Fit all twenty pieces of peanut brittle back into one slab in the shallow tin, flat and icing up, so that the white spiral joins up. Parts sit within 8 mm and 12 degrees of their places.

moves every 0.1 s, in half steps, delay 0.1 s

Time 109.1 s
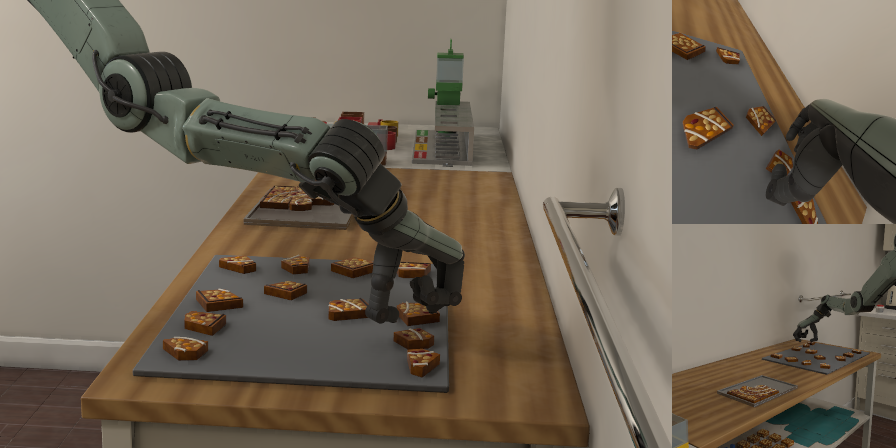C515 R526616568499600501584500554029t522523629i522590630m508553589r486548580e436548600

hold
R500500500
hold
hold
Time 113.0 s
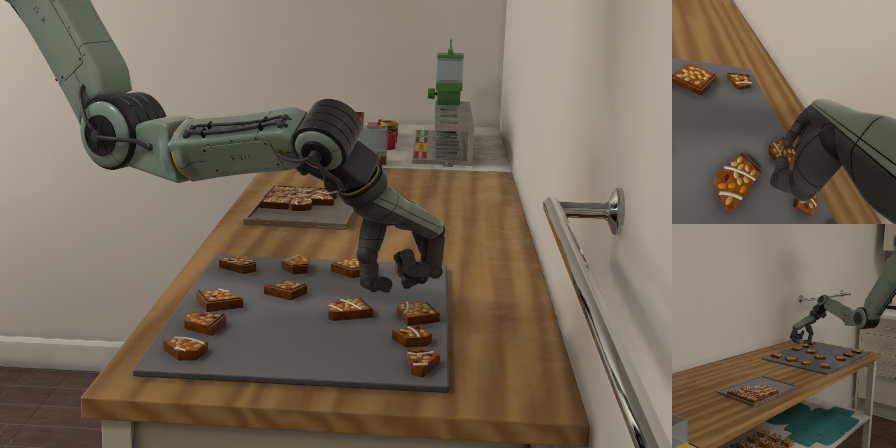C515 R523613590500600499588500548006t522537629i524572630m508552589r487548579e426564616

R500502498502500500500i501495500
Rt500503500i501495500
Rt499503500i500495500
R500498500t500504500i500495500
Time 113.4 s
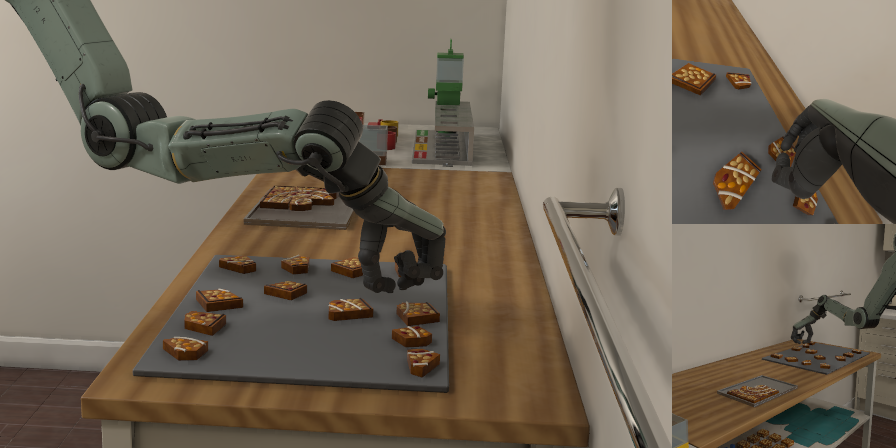C515 R523614590500600500588500548000t522542629i525566631m508553590r487548580e426564616

Rt500502500i500499500
R501496492t500497500i499508500
R504490483t500493500i499512500
R507490463t500489501i498514500
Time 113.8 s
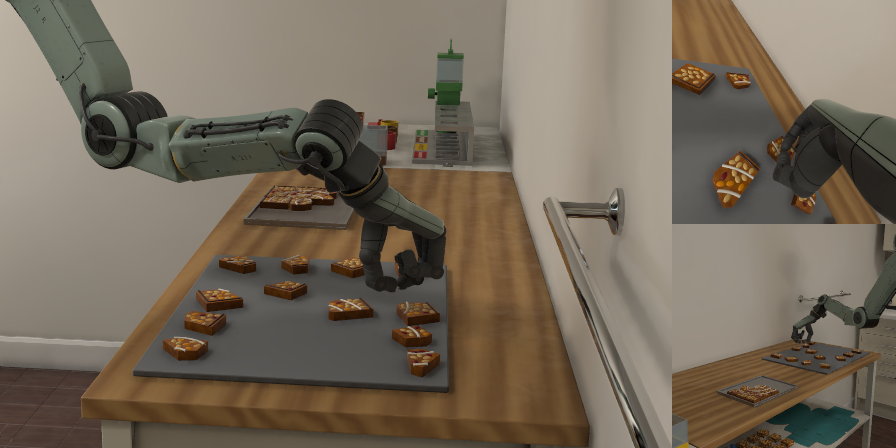C515 R523613588500600500588500548002t522541629i524571631m508553590r487548580e426563615

R510498438t500489500i498512500
R512504426500498500500t500489500i498511500
R513508430
R509510446
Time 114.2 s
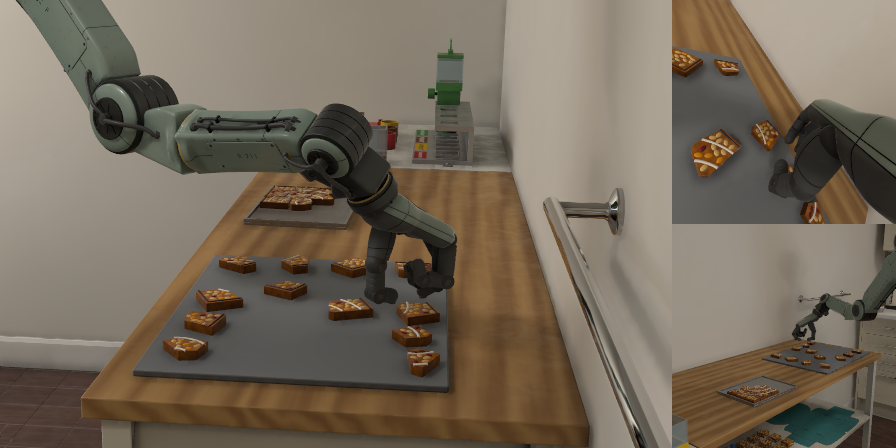C515 R526613574500600501587500549022t522528629i522585631m508553590r487548580e433554605

R506512467
R502510484
hold
R500500500
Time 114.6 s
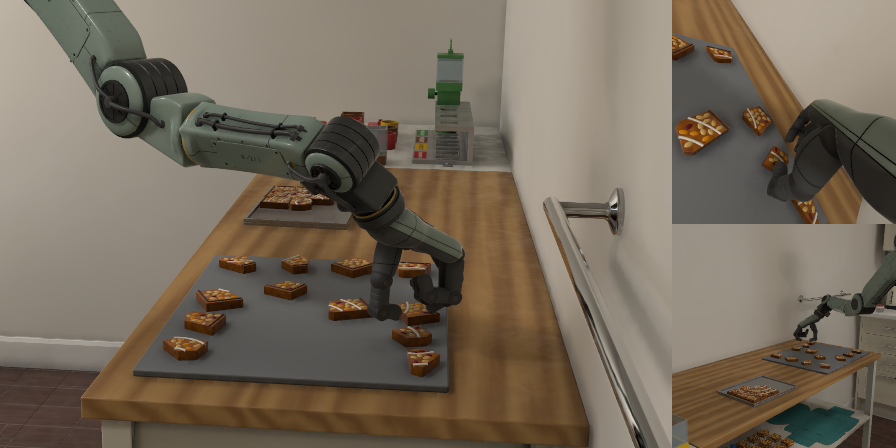C515 R526615569500600501587500549023t522527629i522586631m508553590r487548580e435550602

hold
hold
R500502500
R500514498
R499526496500498500500
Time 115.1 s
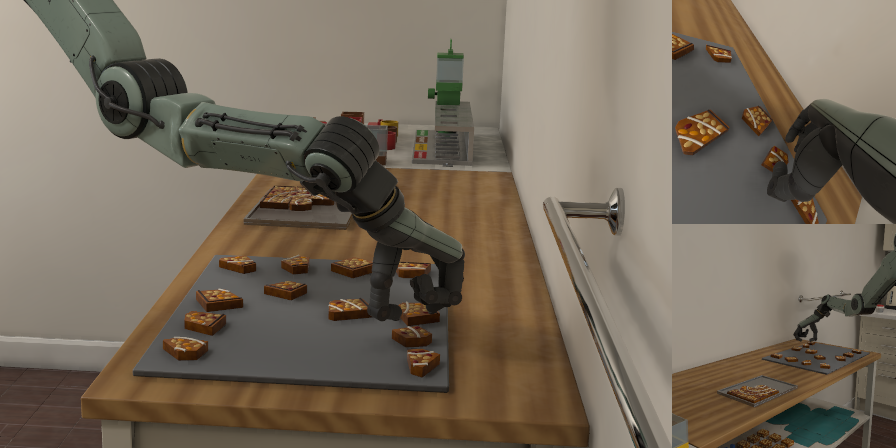C515 R527615569500600500587500549023t522527629i522586631m508553590r487548580e435550602

R498526498
R500518500
hold
R500502500
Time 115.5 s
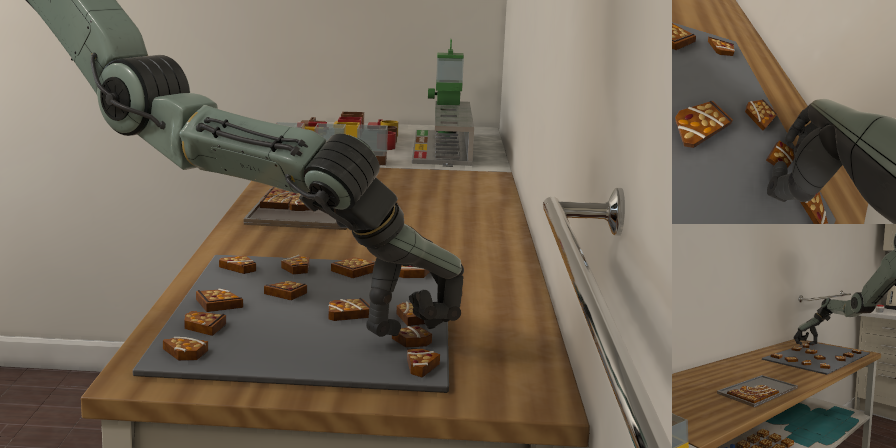C515 R526621569500600500587500550023t522527629i522586631m508553590r487548580e436549601

hold
hold
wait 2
Rt500504500i501496500
Rt500506500i501495500
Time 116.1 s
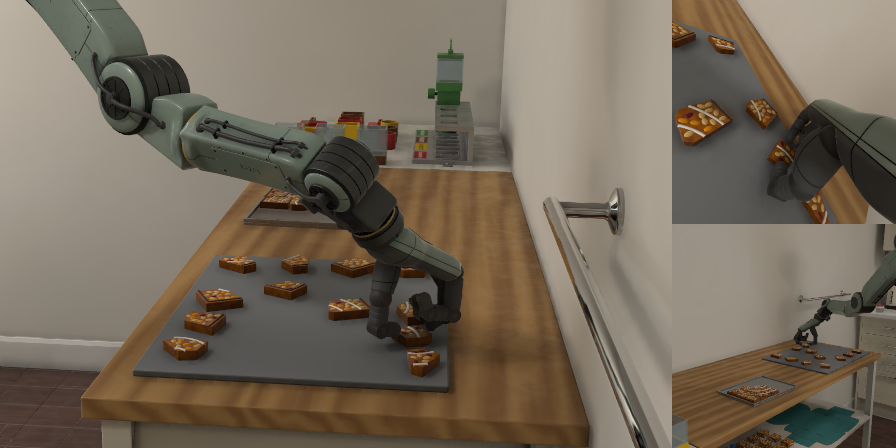C515 R526621569500600500587500550023t522527629i522586631m508553590r487548580e436549601

Ri501495500
Rt500501500i500498500
Rt500500499i500497499m500500499r500500499
Rt500502498i500495498m500500496r500500497
Rt501504497i501494497r500500496
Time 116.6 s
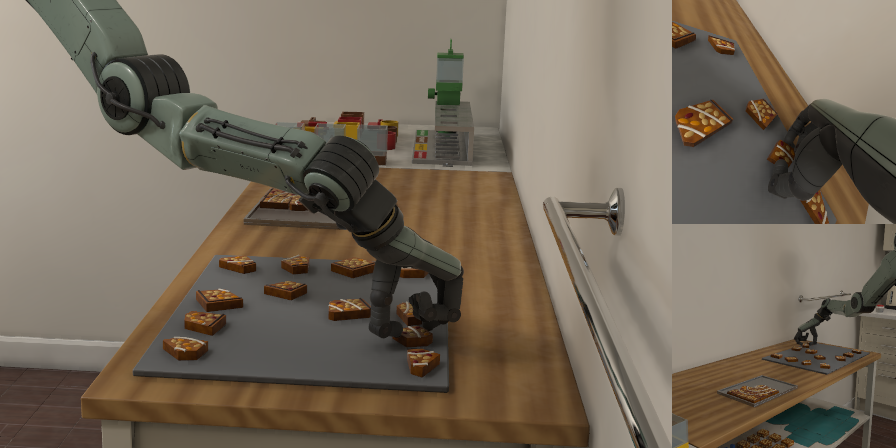C515 R526621569500600500587500550019t522530630i523582631m508553590r487548580e436549601

Rt501505498m500500496
R500494500t500507498i501493498m500500496r500500497
R500486500m500500496r500500497
R499478508m500500496r500500497
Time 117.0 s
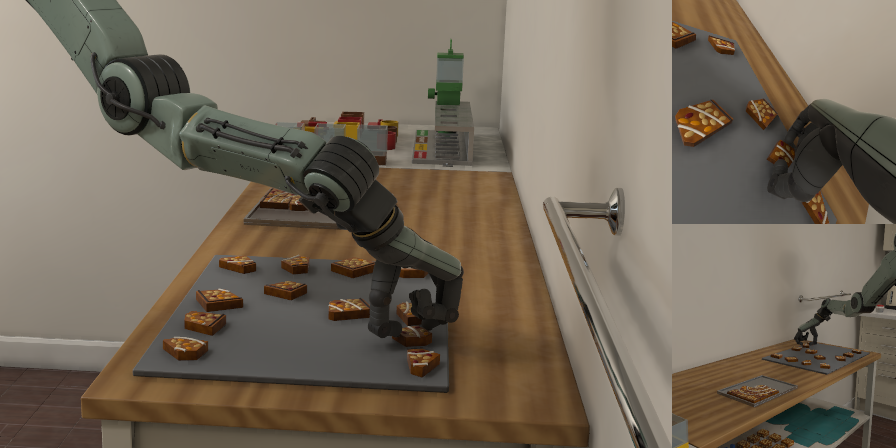C515 R526620569500600500587500550019t523529629i523582631m508553584r487548575e436549601

R497470521m500500496r500501497
R493470541500502500500i501493497m500500496r500501497
R488482564500506500500
R485494585500506500500m500501497r500501497
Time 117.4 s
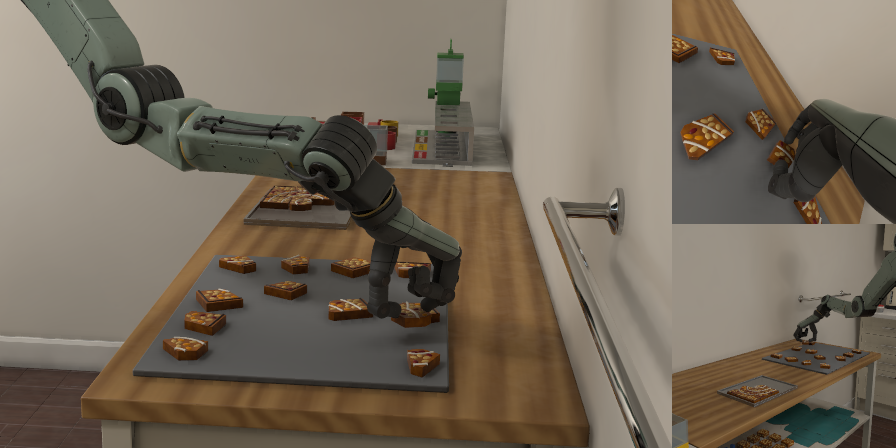C515 R526615573500600500587500549019t522530629i523582631m508553579r487549571e433554605

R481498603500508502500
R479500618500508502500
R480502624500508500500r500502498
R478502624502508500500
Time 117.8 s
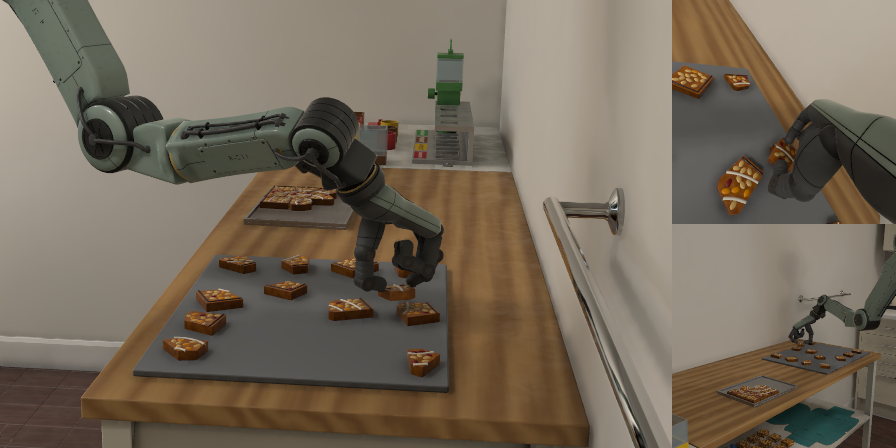C515 R521614598500600499590500543019t522529629i523582631m508554576r487550568e420570624

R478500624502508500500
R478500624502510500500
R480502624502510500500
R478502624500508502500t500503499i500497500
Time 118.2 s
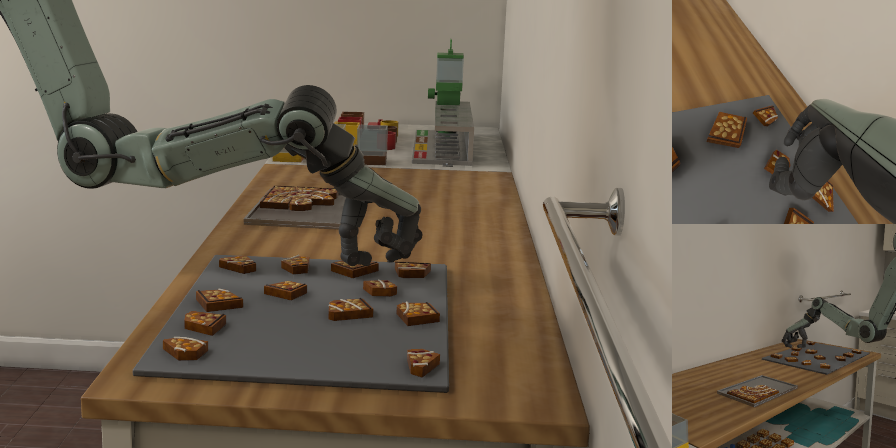C515 R516613622500600500593500537011t522535628i524576629m508554576r487552567e411575635

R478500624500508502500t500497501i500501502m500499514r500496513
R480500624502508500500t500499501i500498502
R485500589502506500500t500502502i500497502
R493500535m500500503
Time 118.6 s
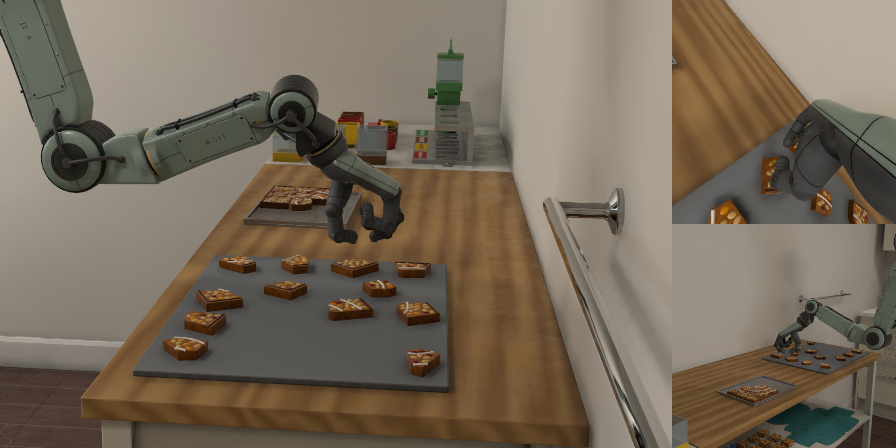C515 R511614650500600499595500530009t522535628i524575630m508552587r487548577e402579645

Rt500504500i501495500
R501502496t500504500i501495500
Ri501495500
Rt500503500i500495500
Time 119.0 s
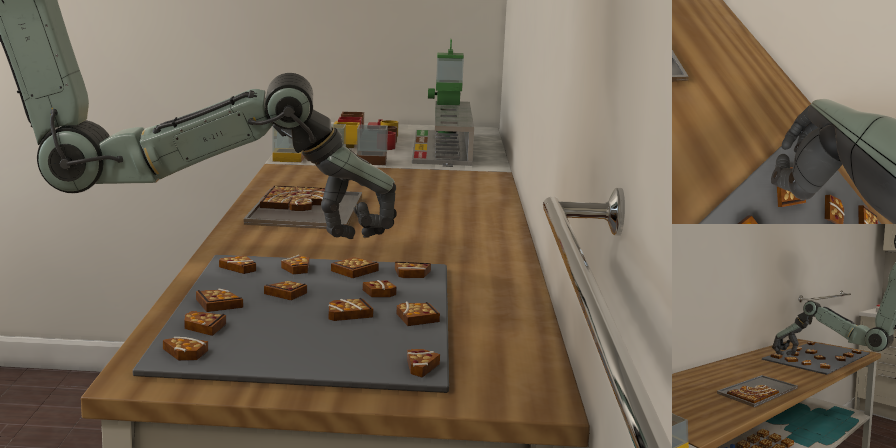C515 R510614654500600500596500529002t522540629i525569631m508552590r487548580e400579646

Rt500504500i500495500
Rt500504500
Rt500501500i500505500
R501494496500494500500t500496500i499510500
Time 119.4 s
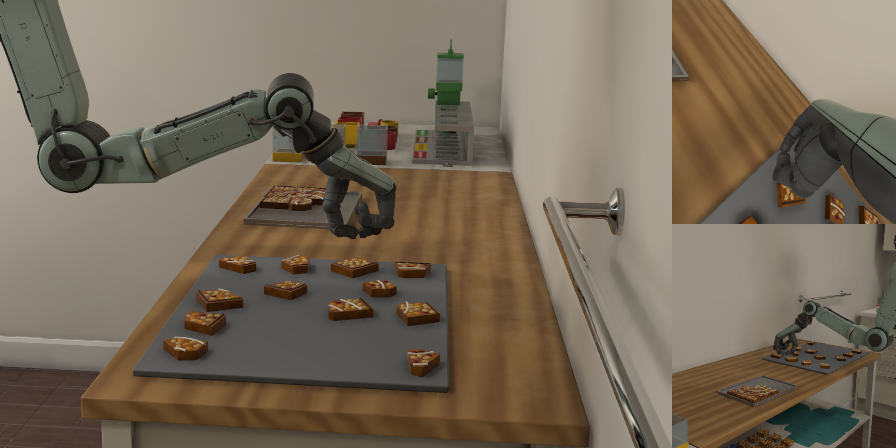C515 R510614655500600500596500529000t522544629i525563631m508552590r487548580e401579646

R501486490500488500500t500492500i499512500
R503488477500476500500t500490500i498511499
R505496465500464500500t500489500i498511499
R508502457500456500500t500490500i498511500
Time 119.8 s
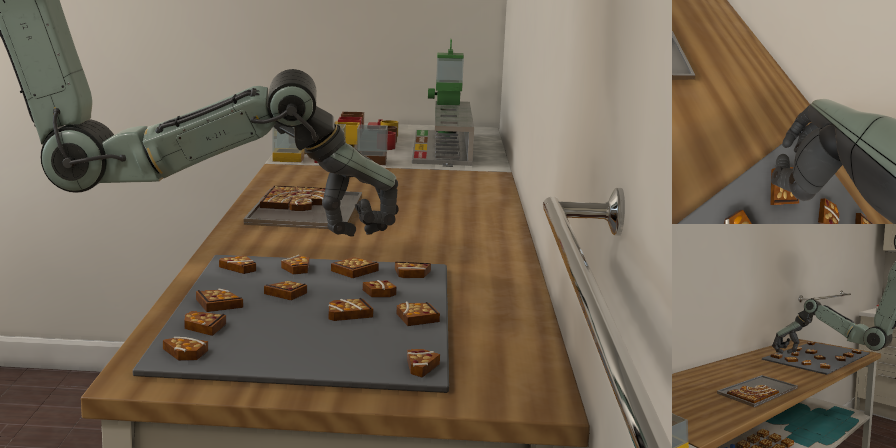C515 R511612652500600500592500539007t522537629i524575631m508552590r487548580e403579644

R510504452500448500500t500492500
R509502448500446500500
R509500448500446502500t500498500i500501500
R508500451500446502500
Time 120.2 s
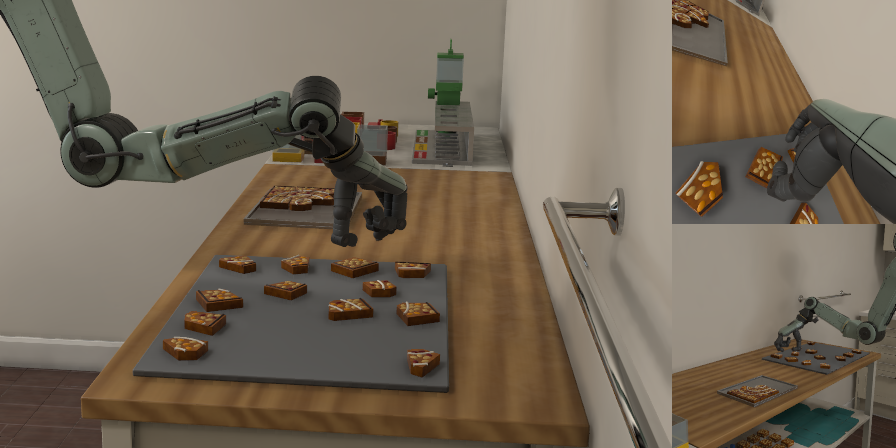C515 R513612642500600500571500570023t522527629i522586631m508552590r487548580e414575638

R509500448500446500500
R509502448500446500500
R510502450500446500500
R508502451500446500500
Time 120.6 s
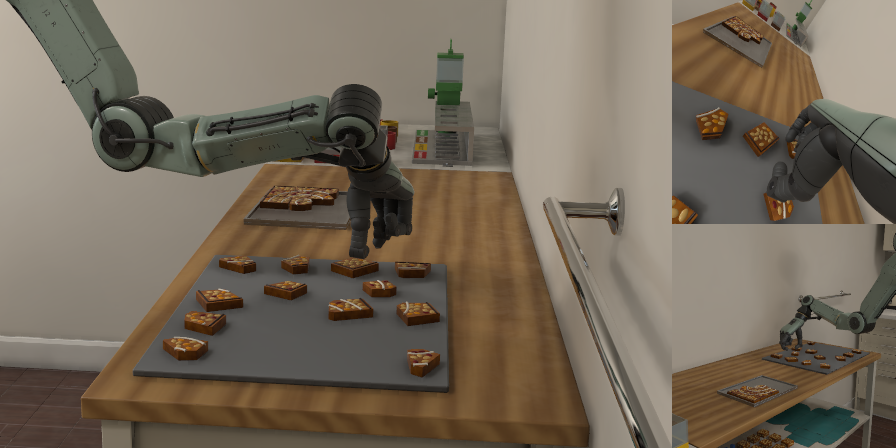C515 R515613629500600500531500595024t522526629i522586631m508552590r487548580e432563626

R508502453498448500500
R509504459498456500500
R505504465498464500500
R503506475498472500500
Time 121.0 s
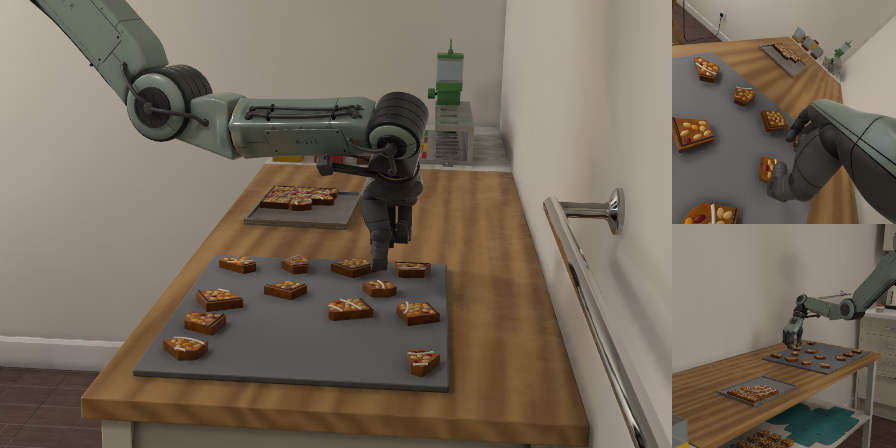C515 R517614620500600500498500600024t522526629i522586631m508552590r487548580e442553621

R502508486498482500500
R501506494500492500500
R502502498
hold
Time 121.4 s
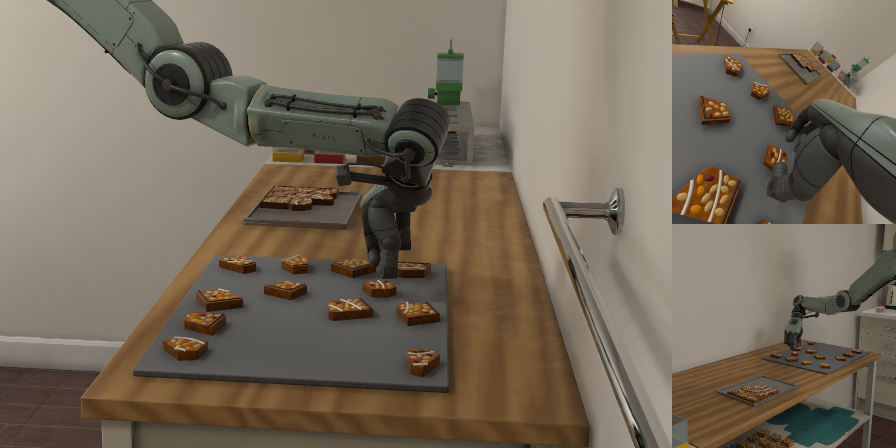C515 R517615616500600500483500599024t522526629i522586631m508552590r487548580e448546618

hold
hold
R498514500
R498528498500502502500
R498526498
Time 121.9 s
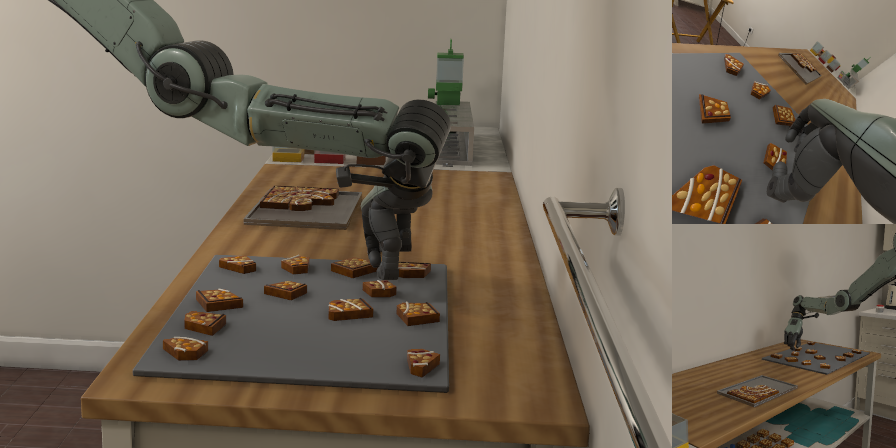C515 R517617616500600500483500599024t522526629i522586631m508552590r487548580e449545618

R500518500
R500510500
hold
hold
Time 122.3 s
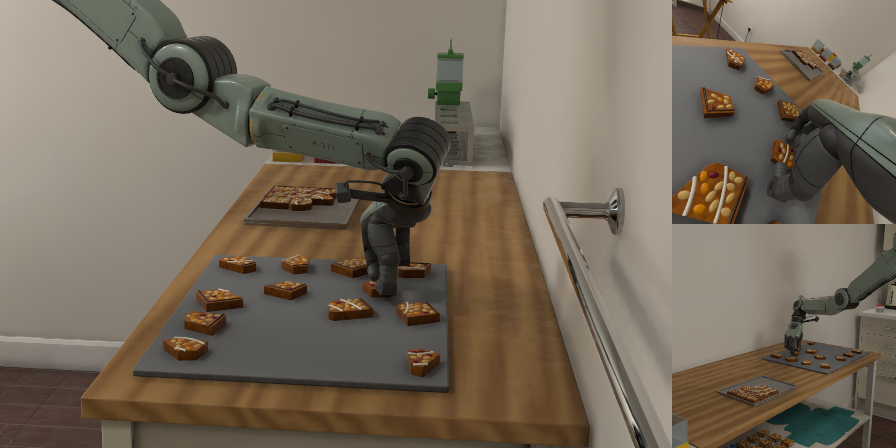C515 R517621616499600500484499599024t522526629i522586631m508552590r487548580e450544617

hold
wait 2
R500500498
hold
hold
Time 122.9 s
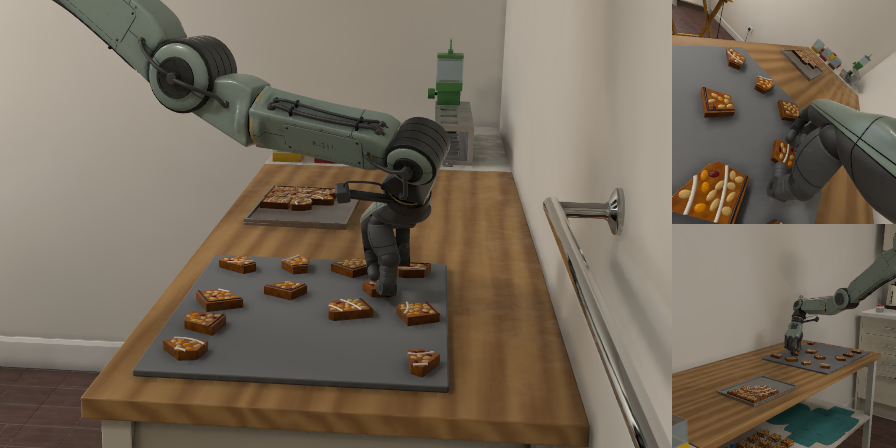C515 R517621616500600500484500599024t522526629i522586631m508552590r487548580e450544617

hold
Rt500504500i500496500
Rt500505500i501495500
Ri501495500
Rt500503500i501495500
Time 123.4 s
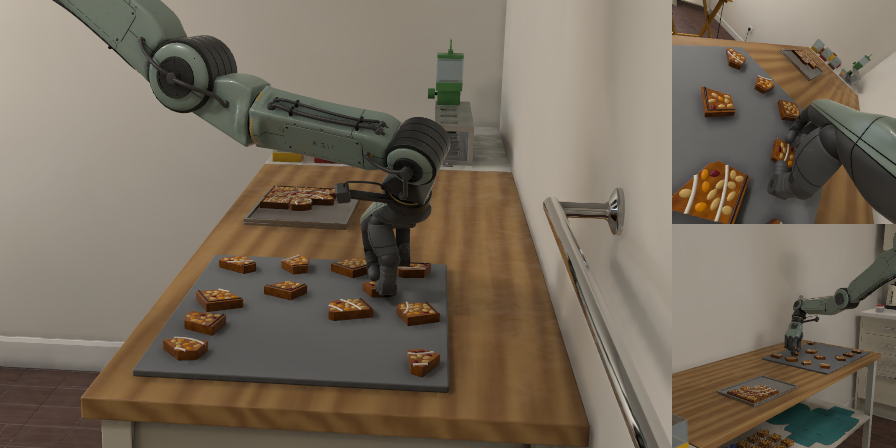C515 R517621616500600500484500599018t522530629i523582631m508552590r487548580e450543617

Rt500498499i500499499
Rt500500499i500497499m500500498r500500498
Rt500503498i500495498m500499496r500500496
Rt501505498i501495498
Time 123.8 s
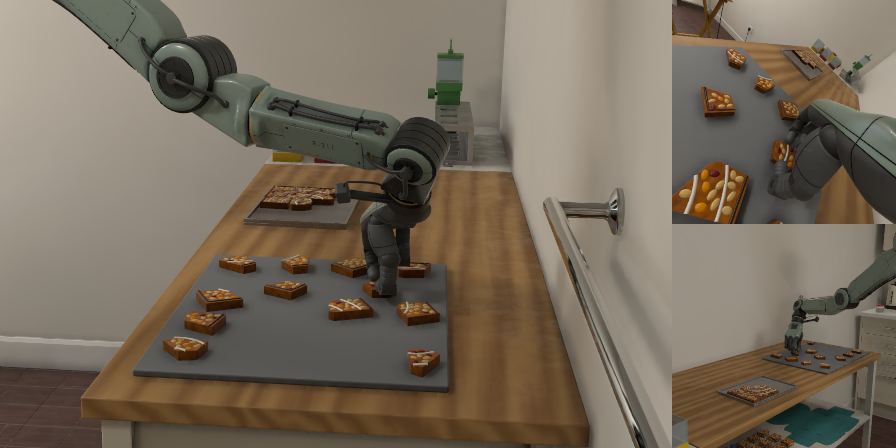C515 R517621616500600500484500599019t522529629i523581630m508552589r487548579e450544617

R500494500t500506498i501494498m500500496r500500496
R500488500t500506498i501493498m500500496r500500497
R499478506m500500496r500500497
R496470519500502500500m500500496r500501497
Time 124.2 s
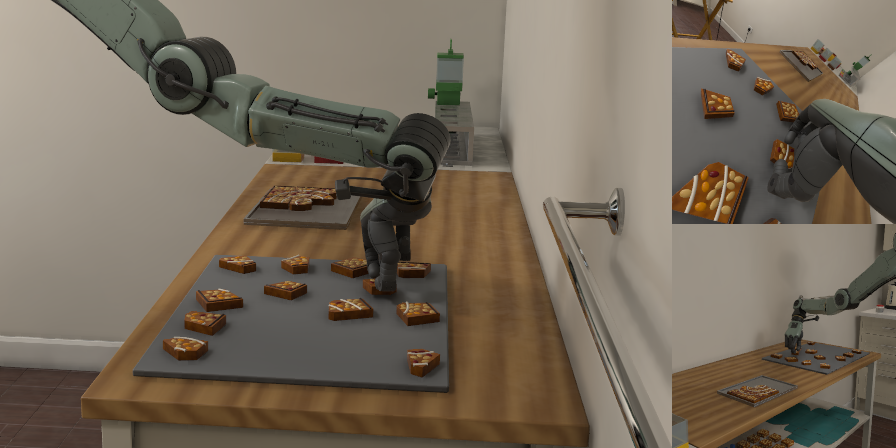C515 R517618616500600500484500599018t523530629i523581631m508552583r487548574e449545618

R493472541500504500500
R487482570500504500500i501493497m500500496r500501497
R482492595500506500500
R480498612500508500500m500501497r500501497
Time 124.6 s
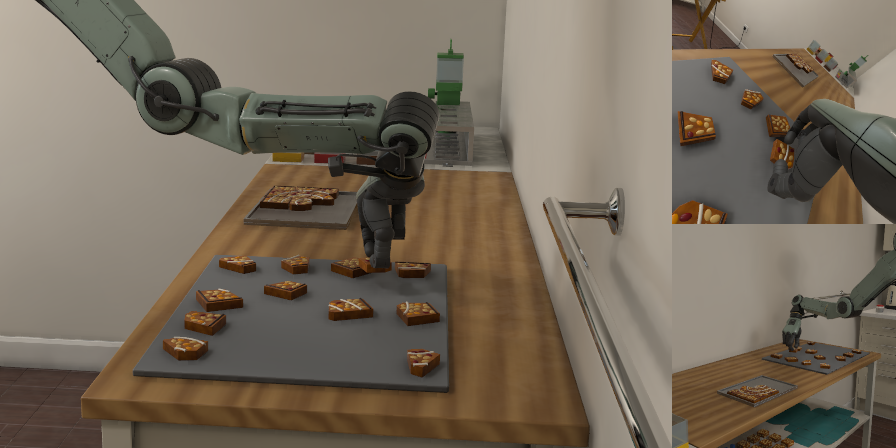C515 R515614627500600500487500599018t523530629i523581631m508552579r487549571e444552623

R479500618500508500500
R479500620502508500500
R479502620502510502500m500502499r500502499
R481502619502510502500
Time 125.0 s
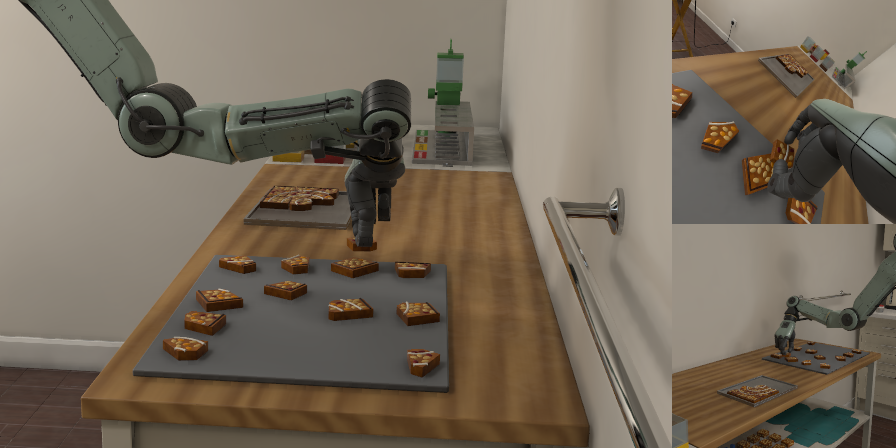C515 R510614653500600499494501600018t523530629i523581631m508553577r487550568e434563636

R481500617502508500500
R479500618502508500500
R479500618502508500500
R479500618502508500500
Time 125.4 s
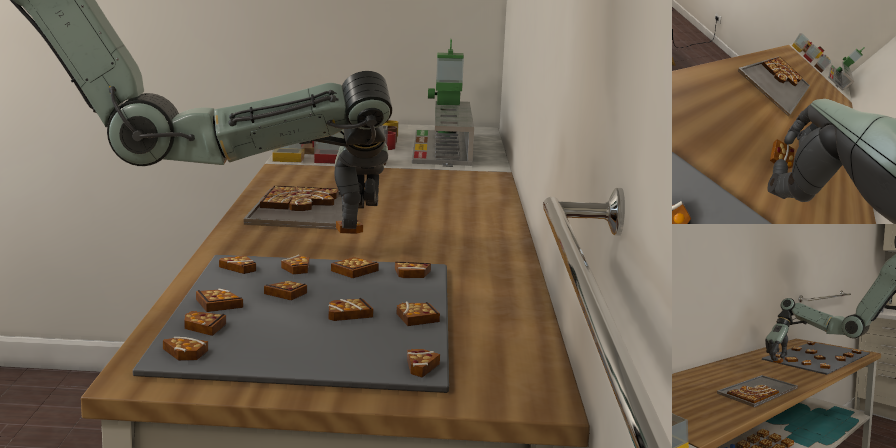C515 R505614682499600499501501600019t523530629i523581631m508554576r487552568e425570649

R481500619502510500500
R481502617502510500500
R481500617502508498500
R481500617502508498500
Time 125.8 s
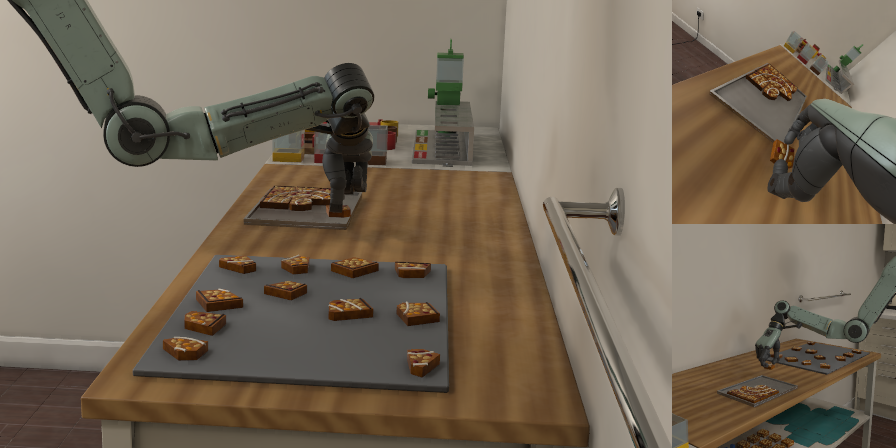C515 R500614709500600499508501600019t523530629i523581631m508554576r487552568e421571658

R481500617502508500500
R479500620502508500500
R482502609502508500500
R485504589502508498500
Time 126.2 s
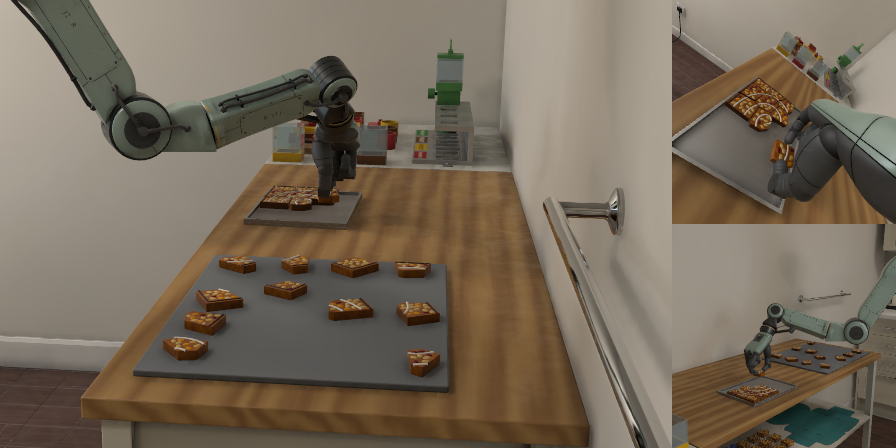C515 R496614732499600499513501599019t523530629i523581631m508554576r487552568e420571666

R490508564
R495514537500502500500
R500512518500502500500
R501506506
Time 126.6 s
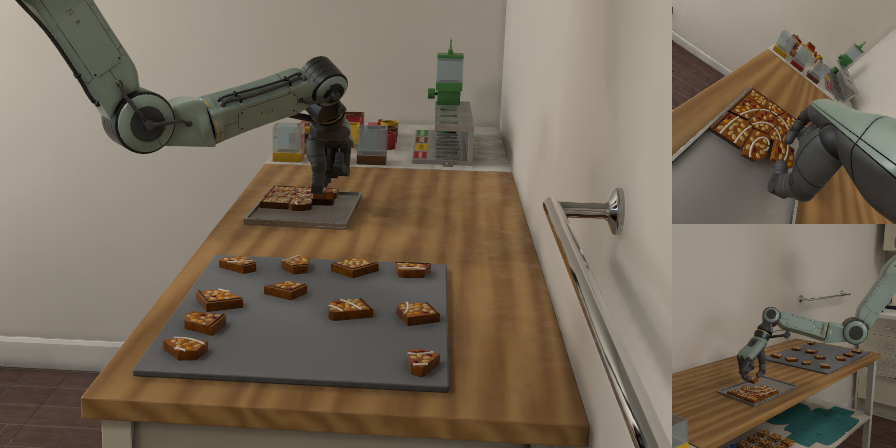C515 R494616744499600499517501599019t523530629i523581631m508554576r487552568e420569672

hold
hold
R502500500502500500500
hold
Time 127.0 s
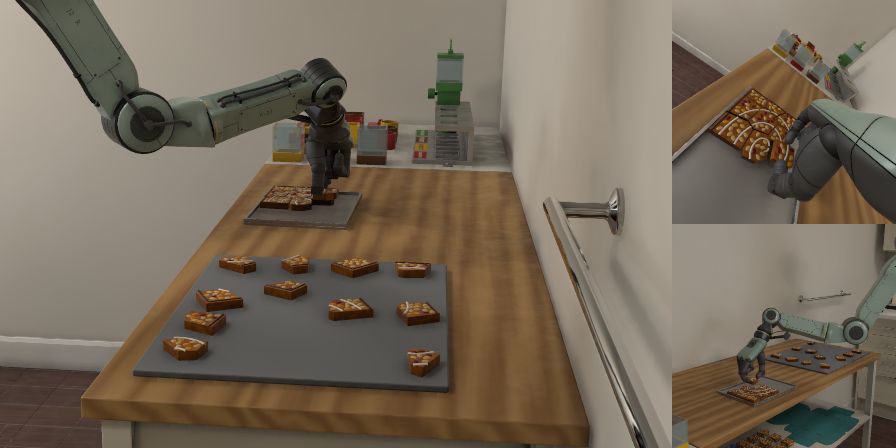C515 R494617744500600500517500599019t523530629i523581631m508554576r487552568e419569672

hold
hold
R498504502500498500500
R499508504500496500500
R500510502
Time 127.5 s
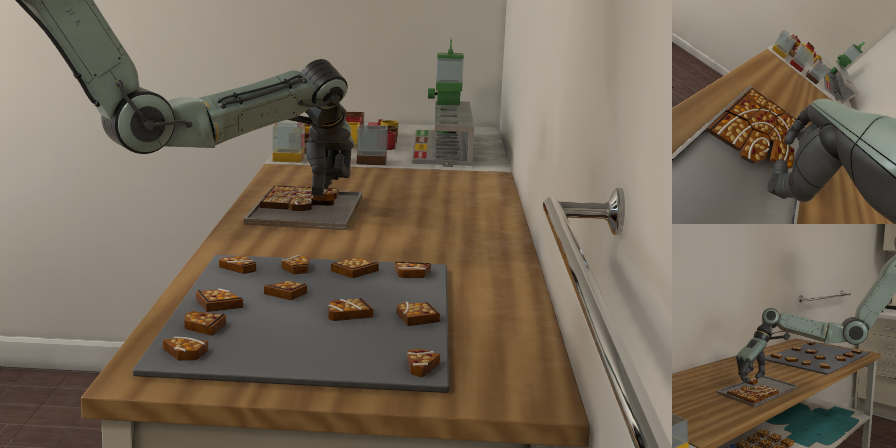C515 R494617745500600500516500599019t523530629i523581631m508554576r487552568e419569672

R500508500
R498506500
R496506503
R494510503
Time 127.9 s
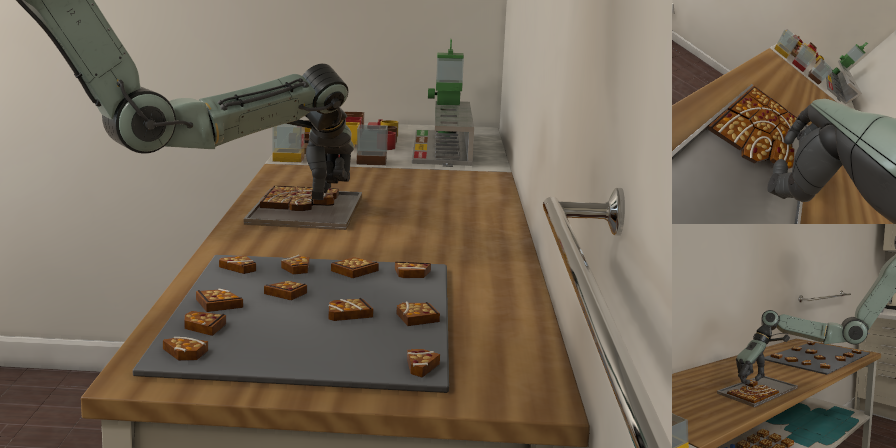C515 R494619745500600500515500599019t523530629i523581631m508554576r487552568e420569672

R496512503
R498508502
hold
hold
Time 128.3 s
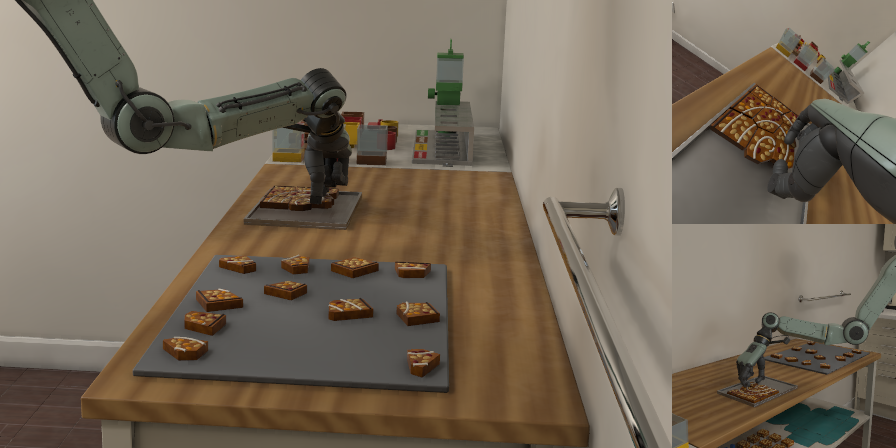C515 R493621746500600500515500599019t523530629i523581631m508554576r487552568e419569672

Rt499504499i501494498
Rt500501499i501498499
Rt500499500i500501500
hold
Rt500498500i499501500
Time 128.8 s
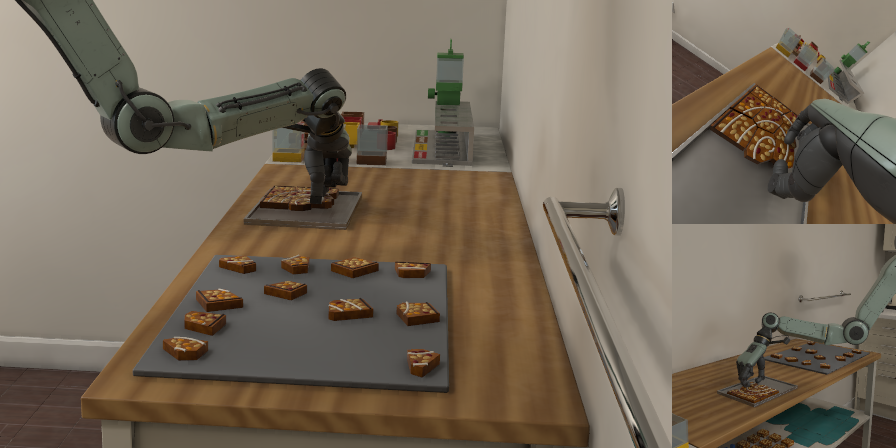C515 R493621746500600500515500599020t523529629i523582631m508554576r487552568e419570672

Ri499503500m500499504r500498504
Rt500500499i500502500m500499507r500499506
Rt500501500m500500507r500499506
Rm500500507r500499506
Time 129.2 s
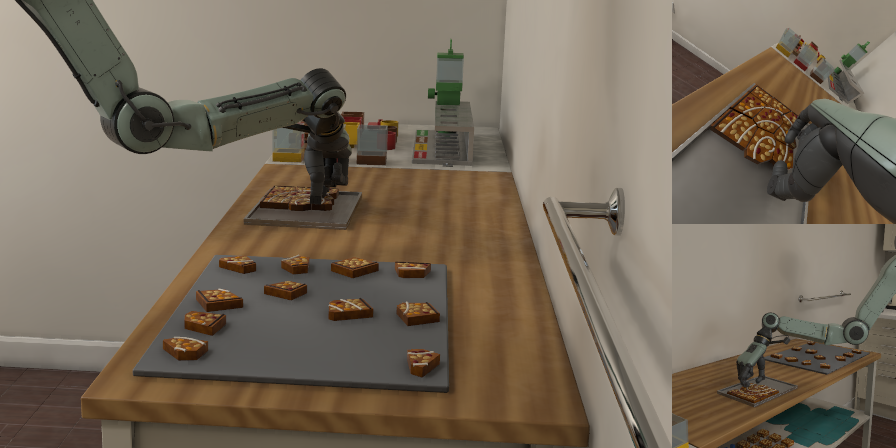C515 R493621746500600500515500599022t523528629i522584631m508553580r487550571e419570672

Rm500499505r500498504
hold
R500498498t500498500i500501500
R501482492500502500500t500497500i500503500
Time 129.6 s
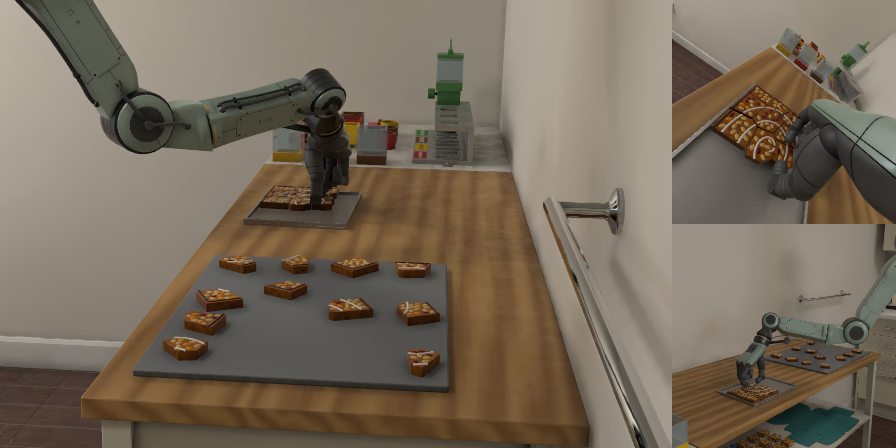C515 R493621746500600500515500599020t523529629i523584631m508553587r487549577e419570672

R503468477500504500500m500500501r500500501
R509470446500510500500m500500502r500500502
R515484415500518500500r500500502
R518494391500522500500r500500502
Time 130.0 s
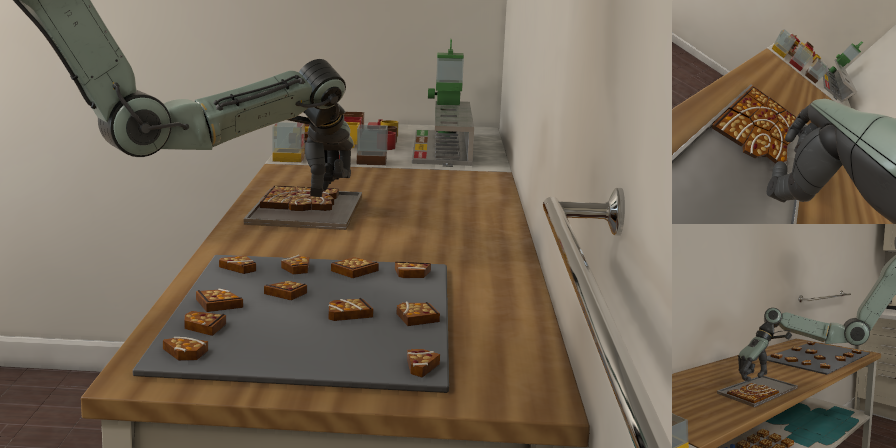C515 R494615737500600500521500598024t522526629i523587631m508552588r487549578e416572667

R520500376500524500500m500500501
R522502372498526502500
R523500372498526502500
R523500372498526500500
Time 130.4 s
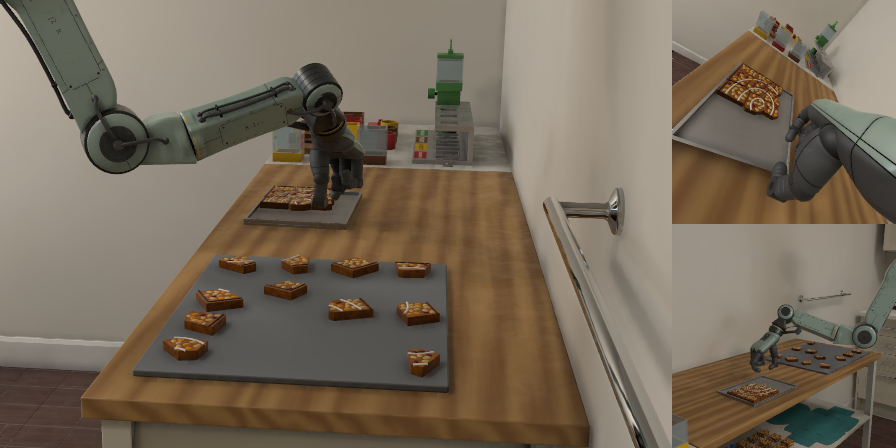C515 R499615710500600501539499592024t523526629i523587631m508552589r487549580e411576656

R521502370498526500500
R521502370498526500500
R523500372498526500500
R523500372498526500500
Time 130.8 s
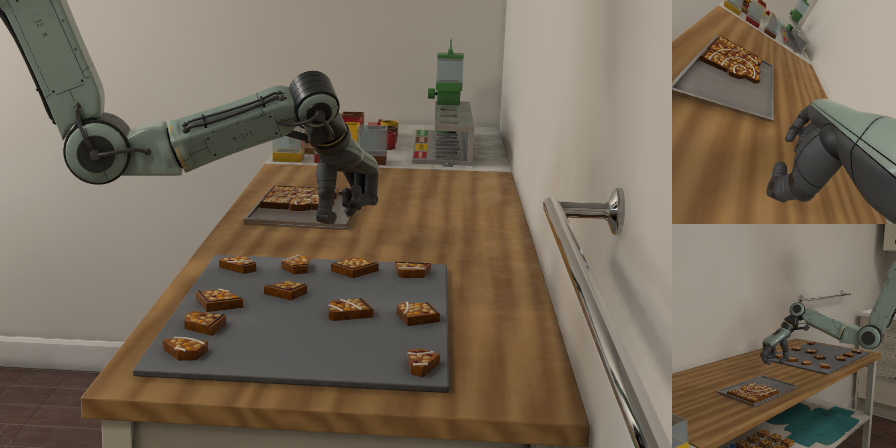C515 R504615685500600501555499584024t523526629i523587631m508552590r487549580e408577650

R523502370498526500500
R523502370496526501500
R523500370496526501500
R523500370498526500500
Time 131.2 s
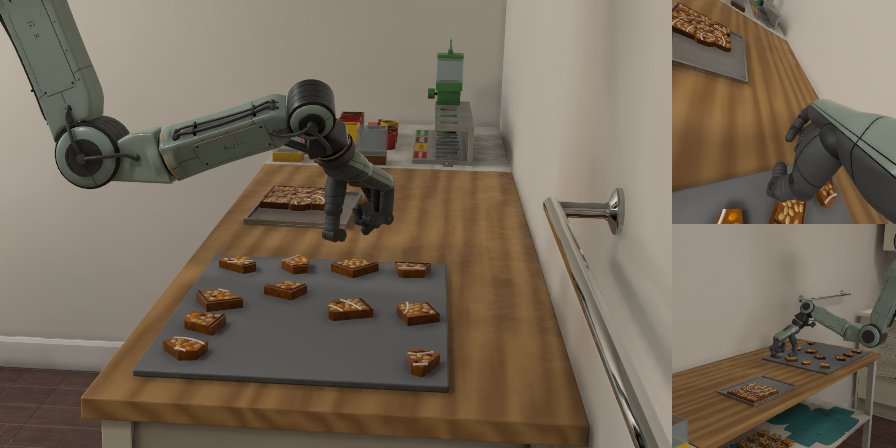C515 R510615653500600501572500570024t523526629i523587631m508552590r487549580e409577641

R523500370498526500500
R523500372498526500500
R523500370498526500500
R523500370498526500500
